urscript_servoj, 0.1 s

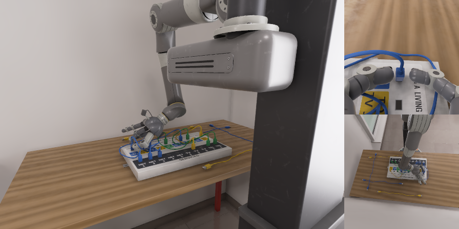R joints -2 78 -14 98 -63 -81 115, 545 136 62, 11 81 -57, 99 -10 5, 22, tips 0 -24 158, 30 125 157, 0 21 160, -30 125 157. Torso joints 970. Base. Camera -263 405 404, 83 -50 -23, -52 -85 -1
servoj([-0.0280, 1.3609, -0.2363, 1.7138, -1.0945, -1.4052, 2.0154])
rq_move(219)
set_thumb([0.000, -0.024, 0.158])
set_index([0.030, 0.125, 0.157])
set_middle([0.000, 0.021, 0.160])
set_ring([-0.030, 0.125, 0.157])
set_torso([0.970])
set_base([0.000, 0.000, 0.0000])

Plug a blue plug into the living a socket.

servoj([-0.0408, 1.3355, -0.2459, 1.7169, -1.1307, -1.4085, 2.0497])
rq_move(220)
set_thumb([0.000, -0.023, 0.158])
set_middle([0.000, 0.022, 0.160])
set_base([0.000, 0.000, 0.0002])
